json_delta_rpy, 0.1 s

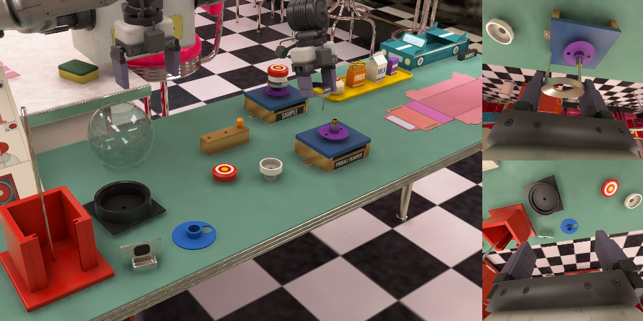R 514 -223 303, 0 0 -100, 0 100 0, 94. L 542 199 175, 34 0 -94, 4 100 1, 58. Camera 1430 -678 731, -69 51 -52, 59 81 2

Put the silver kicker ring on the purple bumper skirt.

{"left": {"position": {"x": 9.2, "y": 11.2, "z": -8.6}, "rotation": {"roll": 0.0, "pitch": -1.3, "yaw": 0.6}, "grip": 0.56}}
